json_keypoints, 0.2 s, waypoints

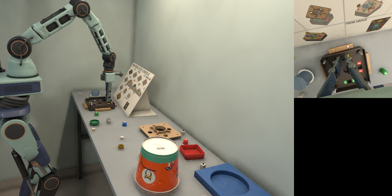R 530 9 50, 0 0 -100, -19 -98 0, 15. Base. Camera -146 -1307 543, 58 76 -31, 81 -59 7
{"arm": {"points": [530.0, 9.1, 170.3, 533.3, 26.1, 50.3, 526.6, -8.3, 50.3]}, "base": [0.0, 0.0, 0.000]}

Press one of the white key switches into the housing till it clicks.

{"arm": {"points": [529.7, 9.4, 165.3, 532.7, 23.2, 45.3, 527.2, -5.4, 45.4]}}
